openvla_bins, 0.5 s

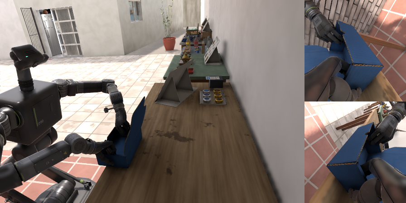R -189 283 933, 56 79 25, 21 -42 88, 7, tips 14 35 124, 22 58 124, 6 57 124, -10 44 55, -22 42 51. L -139 185 1136, 57 79 24, 22 -43 88, 6, tips 12 -34 123, 22 -56 123, 6 -55 122, -10 -44 55, -22 -42 51. Base. Camera 664, -8 -90 -42

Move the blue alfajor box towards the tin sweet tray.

125 90 110 127 128 127 0 128 128 128 128 127 128 128 127 128 128 128 128 128 128 128 125 90 110 128 128 128 1 128 127 129 128 129 128 128 130 128 128 128 128 128 128 128 128 128 128
